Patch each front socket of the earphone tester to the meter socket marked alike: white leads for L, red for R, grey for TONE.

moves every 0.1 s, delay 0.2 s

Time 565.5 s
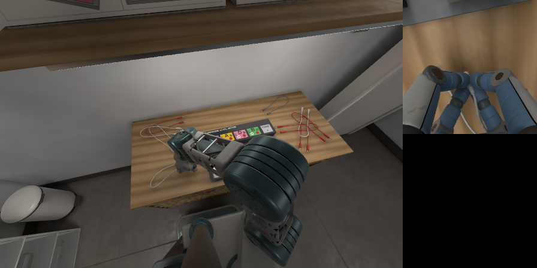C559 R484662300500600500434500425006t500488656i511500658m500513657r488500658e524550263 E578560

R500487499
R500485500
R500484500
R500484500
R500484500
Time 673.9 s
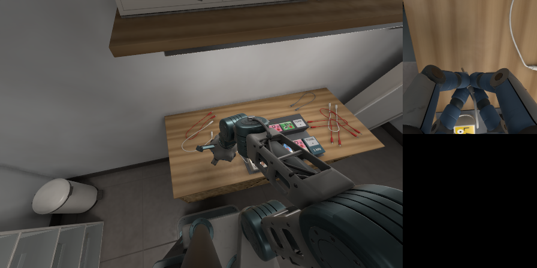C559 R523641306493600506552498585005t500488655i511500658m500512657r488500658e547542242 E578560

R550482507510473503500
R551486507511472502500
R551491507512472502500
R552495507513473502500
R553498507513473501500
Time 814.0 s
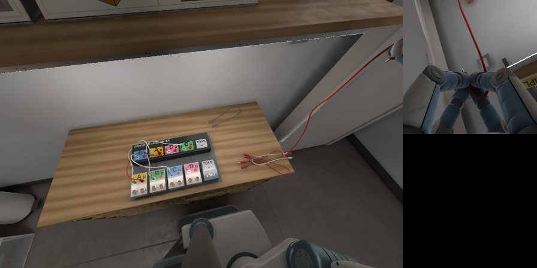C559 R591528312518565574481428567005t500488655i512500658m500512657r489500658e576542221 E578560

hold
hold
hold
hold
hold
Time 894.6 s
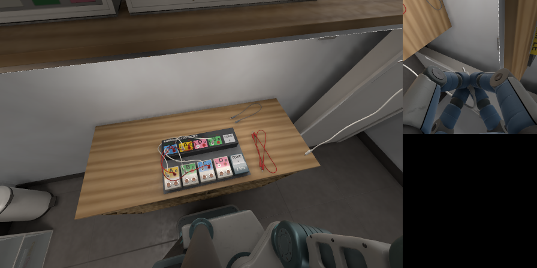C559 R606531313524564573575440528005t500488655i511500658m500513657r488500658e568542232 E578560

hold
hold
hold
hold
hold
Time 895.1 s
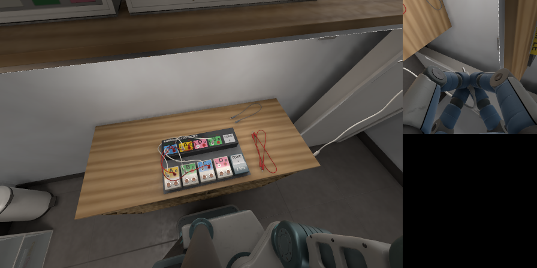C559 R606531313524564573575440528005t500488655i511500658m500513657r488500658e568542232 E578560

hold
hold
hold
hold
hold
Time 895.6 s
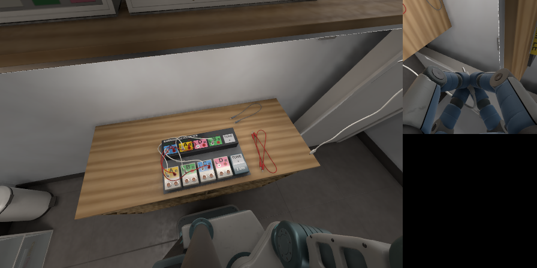C559 R606531313524564573575440528005t500488655i511500658m500513657r488500658e568542232 E578560

hold
hold
hold
hold
hold
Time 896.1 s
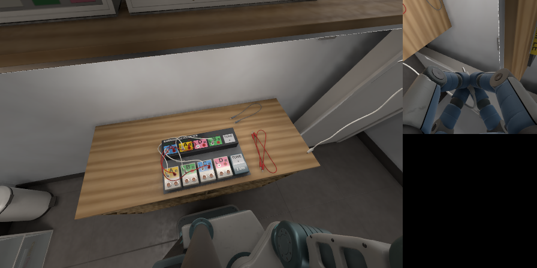C559 R606531313524564573575440528005t500488655i511500658m500513657r488500658e568542232 E578560

hold
hold
hold
hold
hold
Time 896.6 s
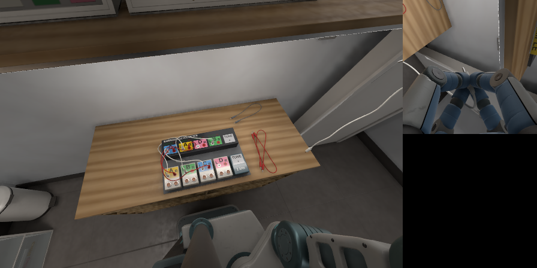C559 R606531313524564573575440528005t500488655i511500658m500513657r488500658e568542232 E578560

hold
hold
hold
Re501500497
Re504500490
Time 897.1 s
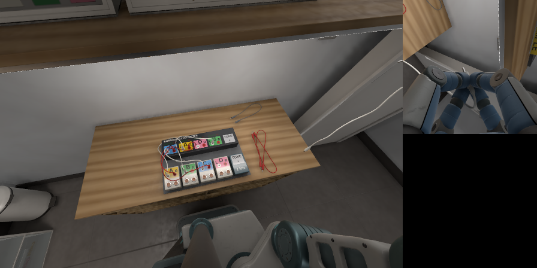C559 R606531313524564573575440528005t500488655i511500658m500513657r488500658e568542232 E578560

R500499499e507500484
R501499499500500500500e508500482
Re508500484
Re507500485
R500505500
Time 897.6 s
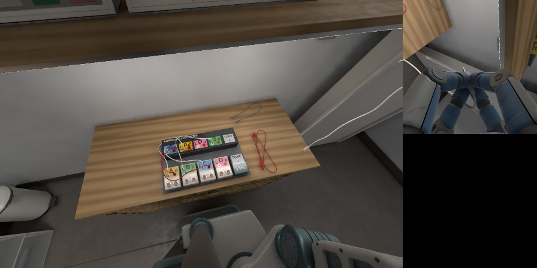C559 R606531313524564573575440528005t500488655i511500658m500513657r488500658e570542227 E578560

R500516501500499499500
R501527503499499499500
R503535503498499498500
R502541503498498498500
R500546503497497497500
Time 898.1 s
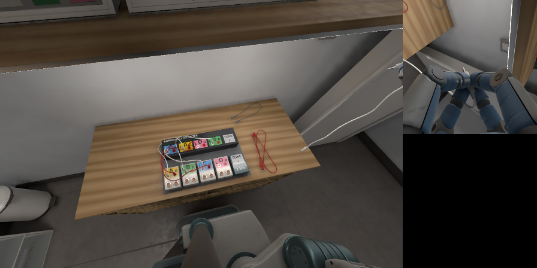C559 R606537314524565572574440529005t500488655i511500658m500513657r488500658e574542217 E578560

R497549502497497497500
R494549502496498497500
R492549500496498497500
R490548498496497496500
R485547497496497496500
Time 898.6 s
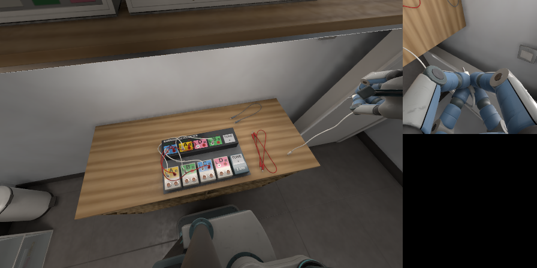C559 R606561316526567569570438535005t500488655i511500658m500513657r488500658e579542205 E578560

R480545496495497496500
R475542495495497496500
R472540494495497496500
R470539494495497496500
R469538495494497496500
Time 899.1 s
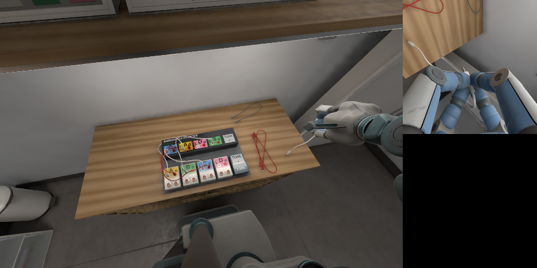C559 R597586314528571565563435543005t500488655i511500658m500513657r488500658e579542201 E578560

R468538495494497496500
R469538494494496496500
R471540494494496496500
R473541495495497496500
R475542496495497496500
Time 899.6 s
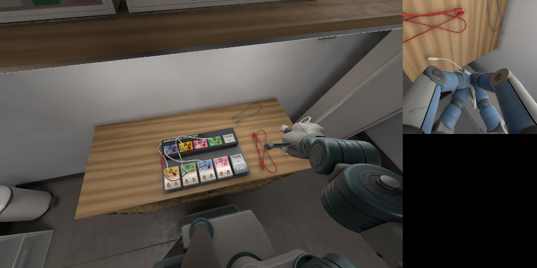C559 R581606311529574560555435553005t500488655i511500658m500513657r488500658e579542207 E578560

R476542495494497496500
R470533493494496497500
R461520492495496497500e485500525
R454509491495497497500
R451503491495497497500
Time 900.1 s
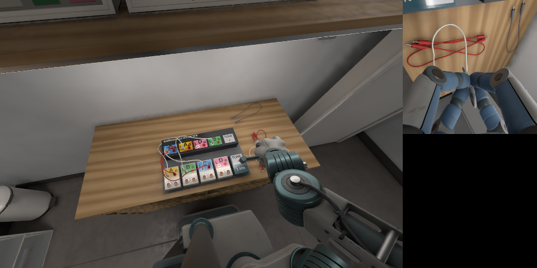C559 R567627308532578555547437562005t500488655i511500658m500513657r488500658e573542219 E578560

R451500490496497497500
R451499490496498497500
R451502491496498497500
R451504490496498498500
R459513491497498498500
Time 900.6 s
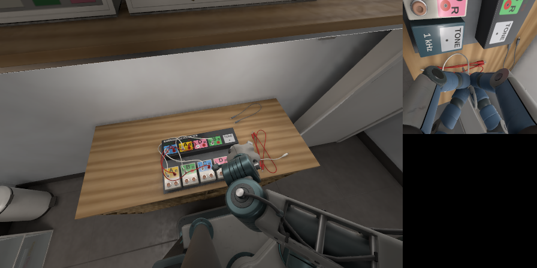C559 R542629303533580550540440569005t500488655i511500658m500513657r488500658e561542231 E578560

R468524494497498498500
R481530496
R492530498
R499526499
R500520500
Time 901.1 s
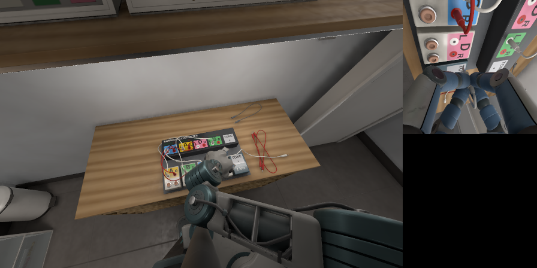C559 R523638299535581547536442573005t500488655i511500658m500513657r488500658e545546238 E578560

R500512500
hold
hold
hold
R500500500
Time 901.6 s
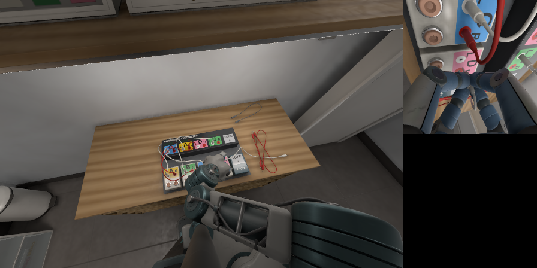C559 R523647299535581547536442573005t500488655i511500658m500513657r488500658e540548239 E578560

R499501500
R497503499
R495503499499500501500
R496504499
R499504500
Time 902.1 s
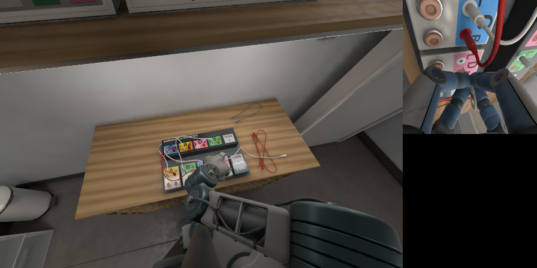C559 R522648299534581547536442574005t500488655i511500658m500513657r488500658e540548239 E578560

R500504500
R501504500
R501505500
R500505500
R500505500
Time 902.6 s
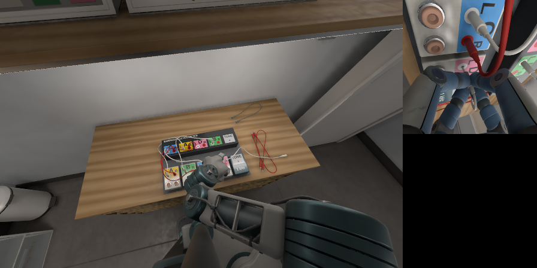C559 R521650299534582546536443574005t500488655i511500658m500513657r488500658e539549240 E578560

R500506500
R500507500
R500507500
R500507500
R501509500
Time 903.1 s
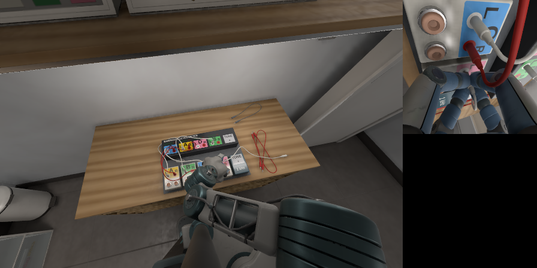C559 R521652299534582546537443574005t500489655i511500658m500513658r488500658e537550241 E578560

R501510500
R500511500
R500509500
hold
R500507500
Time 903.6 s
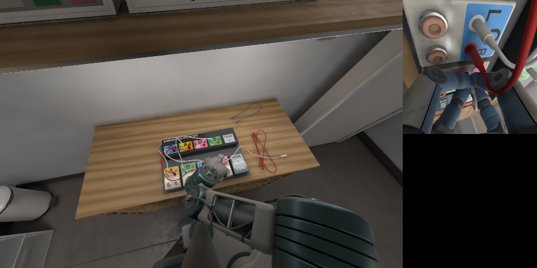C559 R521654299534582547537443573005t500489655i511500658m500513658r488500658e536551241 E578560

R500505500
R500502500
R500501500
hold
R500501500
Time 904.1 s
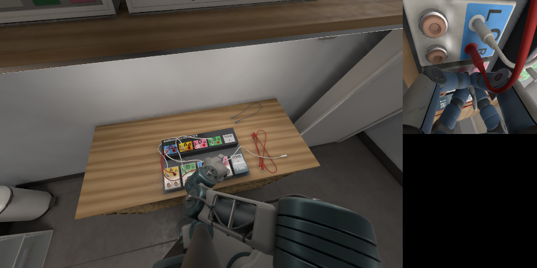C559 R521654299534582546537443574005t500489655i511500658m500513658r488500658e537550241 E578560

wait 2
R500500500t500525483i457500463m500459465r543500463
R500499499t500514491i473500479m500473480r527500479
Rt500497499i498500494m500497495r502500494
R500497499t500488502i512500499m500510500r489500499
R499489499t500487503i513500500m500511501r487500500
R499479499t500489503i513500501m500512501r487500501
R499467500t500497501i506500501m500505501r494500501
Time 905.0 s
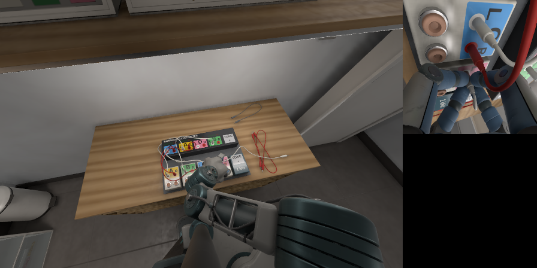C559 R521653299534582546536443574016t500482656i516500656m500517656r484500656e537550241 E578560

R502459501500499499500i501500500m500501500r499500500
R511457502496494497500
R523461504492488495500t500501500r502500500
R539474508488481493500
R551488510485475492500
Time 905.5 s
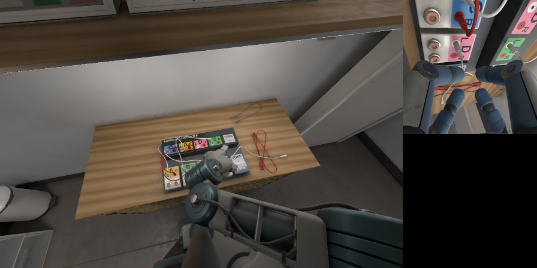C559 R524634299533583545530446578029t500476657i524500657m500524657r476500657e547545237 E578560

R556496511483471491500
R555499510482468491500
R552500510482466492500
R550500510483465494500
R549503510484464495500
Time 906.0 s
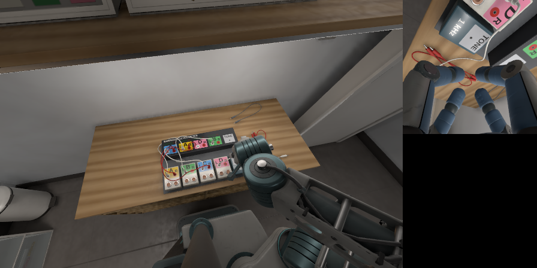C559 R550629304525591534480470593029t500477657i524500657m500524657r477500657e566542229 E578560

R547506510485464496500
R546509509486463496500
R546512509486463497500
R547515509487463499500
R548519510488463500500
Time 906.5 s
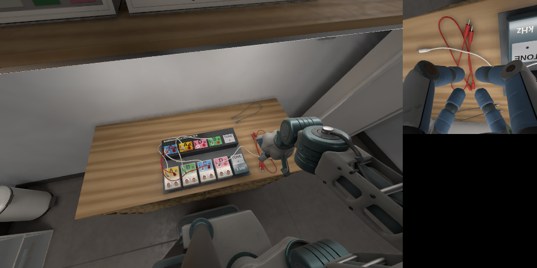C559 R575633309515597520424498565028t500477657i524500657m500524657r477500657e572542229 E578560

R549521510489463501500
R550522510490464502500
R548523509492468503500
R544525508494473503500
R531527506497480502500
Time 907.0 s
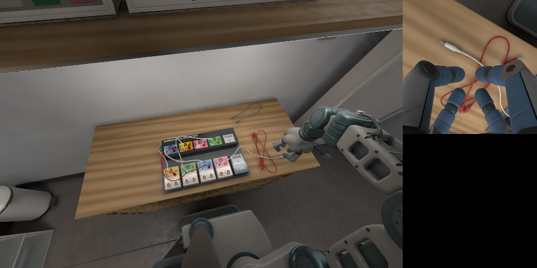C559 R600643313504600505400504505028t500477657i524500657m500524657r477500657e582548244 E578560

R518527504498487501500
R507522502
R502518500
R499510500501500499500
hold
